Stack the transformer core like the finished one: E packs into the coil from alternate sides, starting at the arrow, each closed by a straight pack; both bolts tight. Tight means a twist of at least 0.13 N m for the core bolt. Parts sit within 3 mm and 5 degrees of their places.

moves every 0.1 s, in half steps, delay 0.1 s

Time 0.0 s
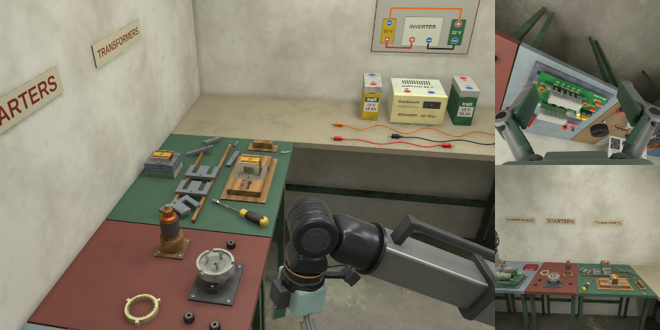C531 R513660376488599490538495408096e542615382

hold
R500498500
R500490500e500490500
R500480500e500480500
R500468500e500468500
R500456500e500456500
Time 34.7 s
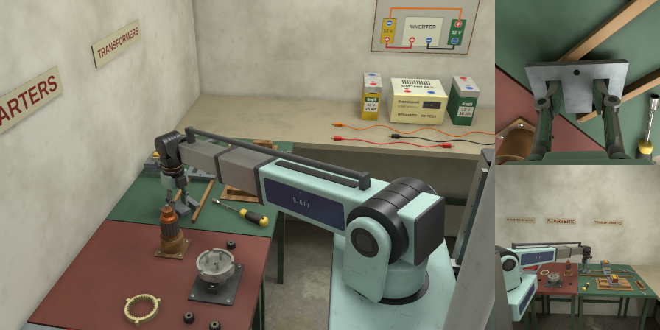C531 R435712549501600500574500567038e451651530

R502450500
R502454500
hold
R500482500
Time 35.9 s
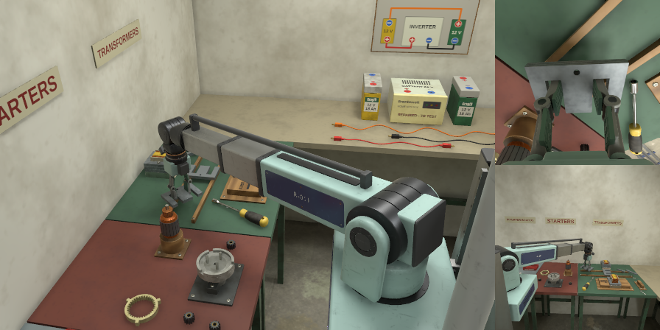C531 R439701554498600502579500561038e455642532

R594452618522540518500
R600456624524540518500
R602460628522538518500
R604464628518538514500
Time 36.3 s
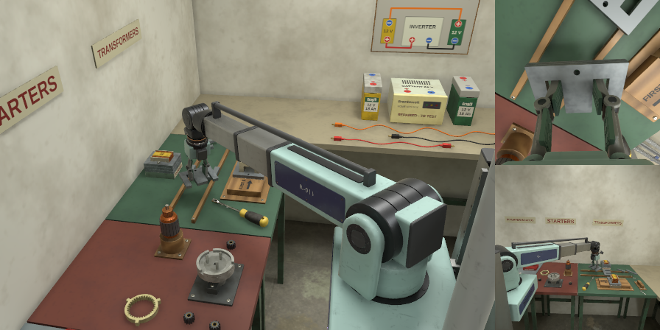C531 R453694571491599514590502543038e470637541

R606466628512538510500
R608468628504538506500
R608472626496538502500
R610478626488538498500
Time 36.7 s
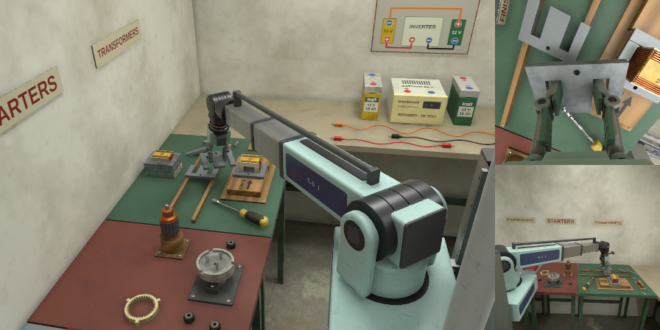C531 R469690591489597521597506525038e485633554

R610482624480540494500
R612488622474540492500
R610494616470540489500
R600504602472536491500
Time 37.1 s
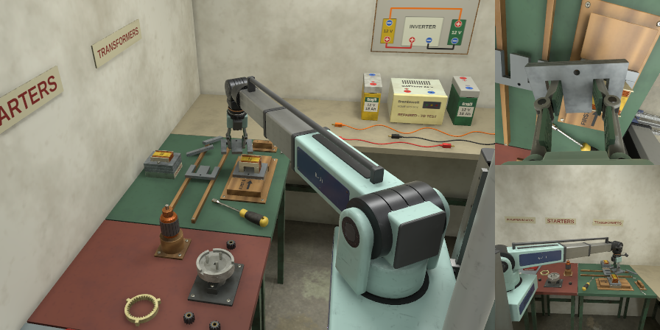C531 R485688610495599513600505504038e496631576

R585514582478534494500
R563526553484528496500
R544538525490524496500
R522554496494516498500
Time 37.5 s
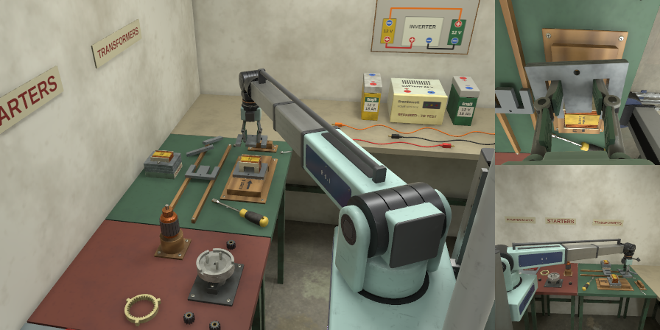C531 R499692622500600500599500485038e506633598

R506566474498510498500
R499564466500506500500
R495552466
R496532478
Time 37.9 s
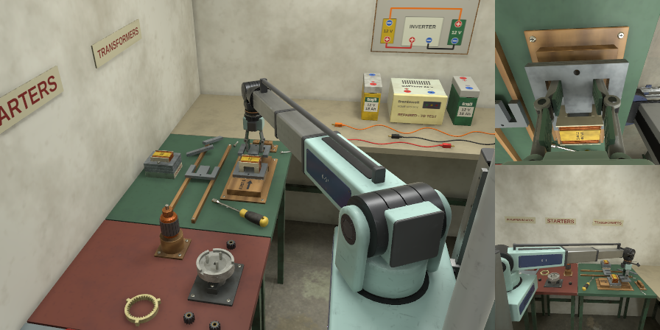C531 R499701619500600499598499480038e506640596

hold
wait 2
R500496498
hold
hold
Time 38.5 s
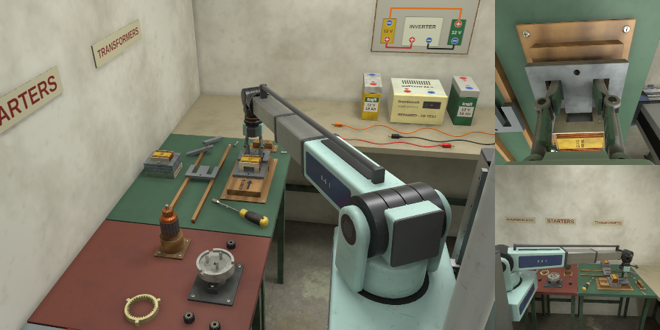C531 R499704617500600500598500480038e506644594

hold
hold
R502494498
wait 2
R500500494
R498504488502500500500
R496504480
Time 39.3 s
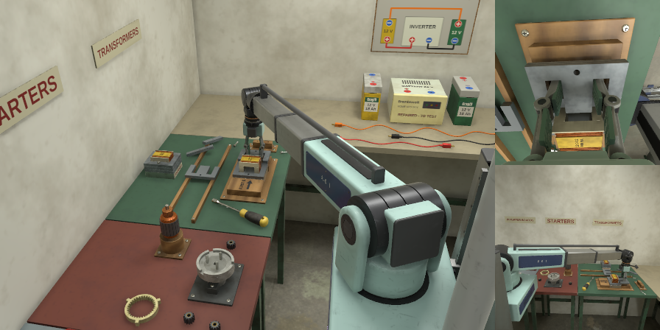C531 R499704617500600500598500480038e506644593

R495502472
R493498466
R493498462
R493496462
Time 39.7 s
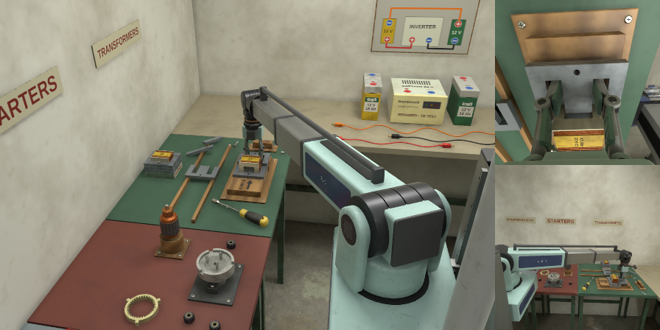C531 R499705614500600500598500480038e506645589

R495498468
R496498478
R498500488500500500510
R500500494500500500506
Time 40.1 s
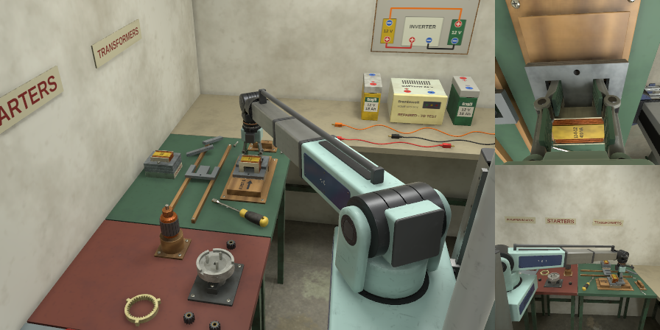C531 R497705608500600501598500480038e505645584

hold
hold
R500500500
hold
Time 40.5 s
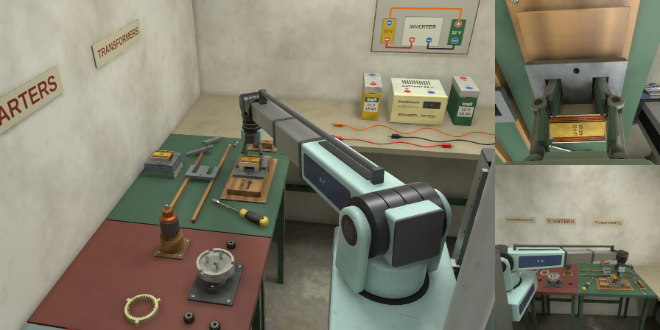C531 R497705608500600501598500480044e505645584

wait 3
R500502502
hold
hold
R500484500
R500468502
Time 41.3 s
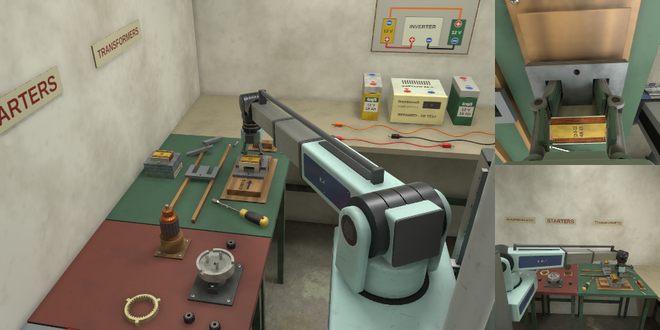C531 R497705608500600501598500480044e505645584

R502464514498500500500
R505472530496500502500
R511486554494500502500
R515496570492500502500
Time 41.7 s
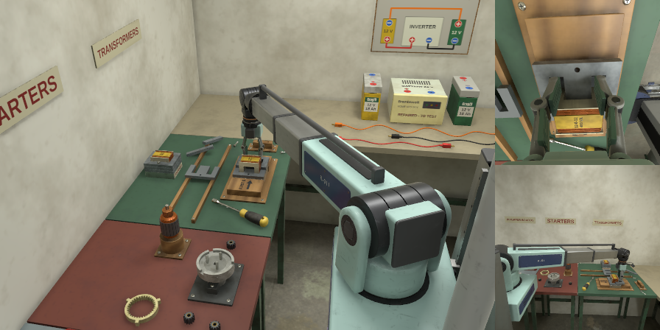C531 R498700611500600499598500480044e506641588

R513506568492500502500
R509514554
R505524532
R504532512498500500500
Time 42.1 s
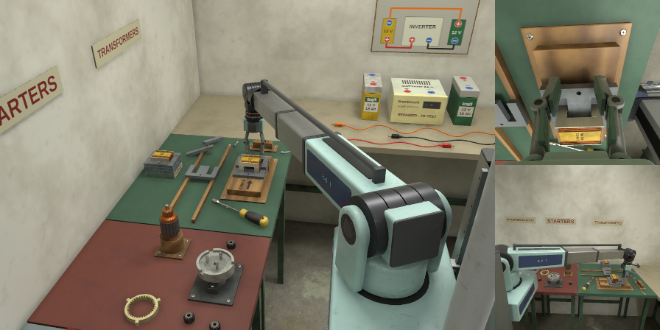C531 R500702620499600496598500480044e507642597

R500528498
R498518488
R496508486
R496502486
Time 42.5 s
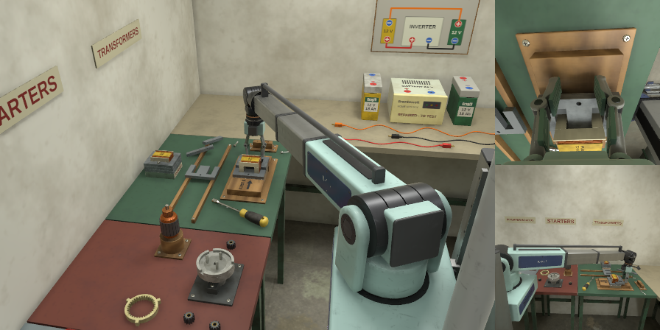C531 R500705620499600495598500480044e507646599

R498502488
R498500488
R498500488
R498500488
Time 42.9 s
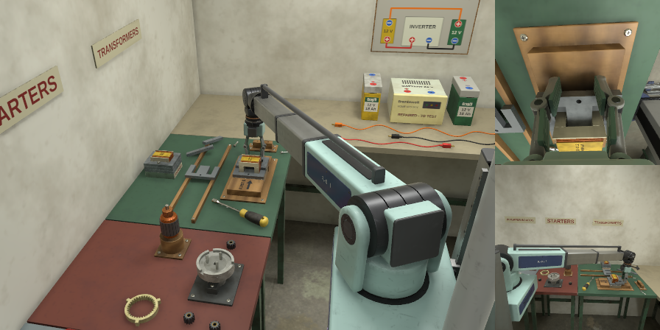C531 R499706618499600495598500480044e507646597

R498500488
R498500488
R498500488
R496500488
